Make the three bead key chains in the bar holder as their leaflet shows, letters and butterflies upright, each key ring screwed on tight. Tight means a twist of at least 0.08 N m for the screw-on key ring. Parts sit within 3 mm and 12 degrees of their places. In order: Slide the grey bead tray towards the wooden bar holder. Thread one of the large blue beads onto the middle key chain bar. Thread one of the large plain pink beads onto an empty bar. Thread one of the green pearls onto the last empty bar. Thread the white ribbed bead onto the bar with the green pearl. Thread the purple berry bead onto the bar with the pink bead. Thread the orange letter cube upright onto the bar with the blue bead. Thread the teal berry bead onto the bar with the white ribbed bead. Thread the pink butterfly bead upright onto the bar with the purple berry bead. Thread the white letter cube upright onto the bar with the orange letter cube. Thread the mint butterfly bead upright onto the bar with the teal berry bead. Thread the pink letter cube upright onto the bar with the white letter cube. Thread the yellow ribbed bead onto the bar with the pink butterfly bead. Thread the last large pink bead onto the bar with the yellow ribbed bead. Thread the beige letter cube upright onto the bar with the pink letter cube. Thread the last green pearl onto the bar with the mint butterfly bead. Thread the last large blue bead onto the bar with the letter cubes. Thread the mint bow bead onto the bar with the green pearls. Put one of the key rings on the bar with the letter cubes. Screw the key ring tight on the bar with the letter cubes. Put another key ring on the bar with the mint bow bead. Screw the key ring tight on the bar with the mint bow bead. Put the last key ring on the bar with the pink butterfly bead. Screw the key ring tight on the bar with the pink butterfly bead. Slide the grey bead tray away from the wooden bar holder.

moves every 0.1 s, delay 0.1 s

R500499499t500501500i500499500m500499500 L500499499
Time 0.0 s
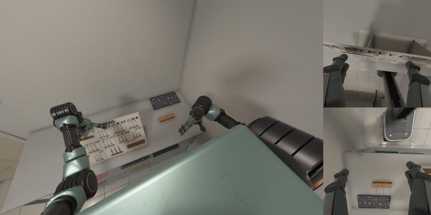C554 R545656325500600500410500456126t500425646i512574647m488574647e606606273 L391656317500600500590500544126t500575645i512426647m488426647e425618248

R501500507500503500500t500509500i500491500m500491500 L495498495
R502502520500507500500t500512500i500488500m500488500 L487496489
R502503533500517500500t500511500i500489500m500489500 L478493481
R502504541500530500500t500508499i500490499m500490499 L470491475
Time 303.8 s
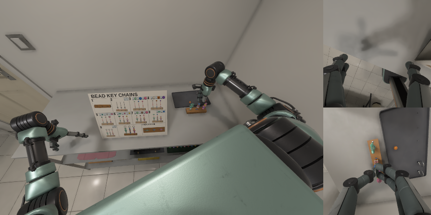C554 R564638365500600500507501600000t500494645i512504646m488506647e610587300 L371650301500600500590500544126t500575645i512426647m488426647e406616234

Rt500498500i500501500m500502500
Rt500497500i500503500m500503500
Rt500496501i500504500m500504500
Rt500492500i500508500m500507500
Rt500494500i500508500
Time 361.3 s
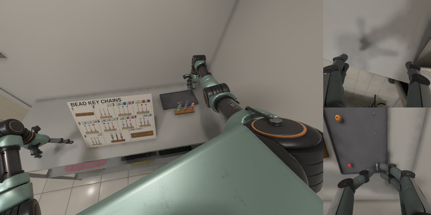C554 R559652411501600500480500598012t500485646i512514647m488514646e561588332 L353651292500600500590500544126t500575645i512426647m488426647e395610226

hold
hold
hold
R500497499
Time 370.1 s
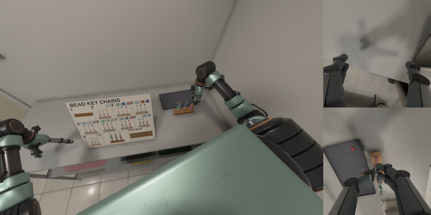C554 R553637365500600500504500400000t500495645i512505646m488505646e597600302 L353651292500600500590500544126t500575645i512426647m488426647e394610226

R501501499m500493497
R501502499
hold
R501501499
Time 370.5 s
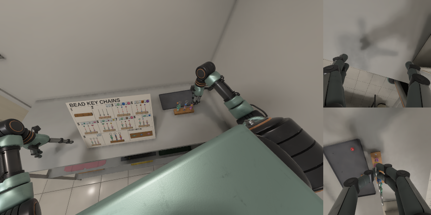C554 R553638365500600500504500400000t500495645i512505646m488505646e597601302 L353651292500600500590500544126t500575645i512426647m488426647e394610226

R500499499
hold
hold
hold
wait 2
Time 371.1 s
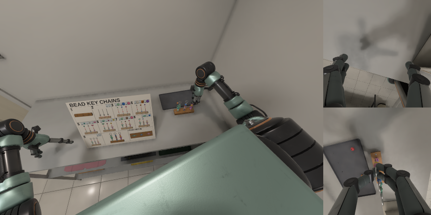C554 R553638365500600500504500400000t500495645i512505646m488505646e597601302 L353651292500600500590500544126t500575645i512426647m488426647e394610226

R501499498500514499500t500510496i500493497m500492496
R500499498500529499500t500511495i500492497m500491496
R499499499500542500500
R499499499500550501500
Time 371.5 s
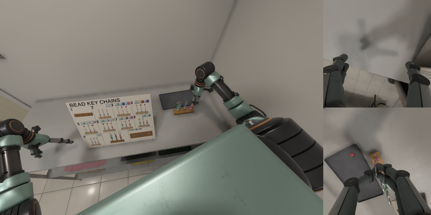C554 R553638365501600500475500403000t500495645i512504646m488505646e596601302 L353651292500600500590500544126t500575645i512426647m488426647e394610226

R500500499500554500500
R500500499500555500500
R499499500500556500500
R499499500500556500500
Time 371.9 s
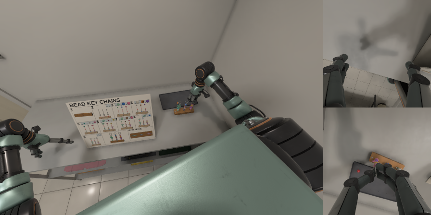C554 R552638365500600500413500451000t500495645i512504646m488505646e596602302 L353651292500600500590500544126t500575645i512426647m488426647e394610226

R500499500500556500500
R501499500500556500500
R500499500501555500500
R500499500501555501500
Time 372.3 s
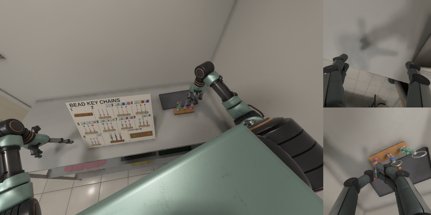C554 R552638365501600500405501532000t500495645i512504646m488505646e595602302 L353651292500600500590500544126t500575645i512426647m488426647e394610226

R501499500500555501500
R502500500500556500500
R501499500501556500500
R501499499501552500500
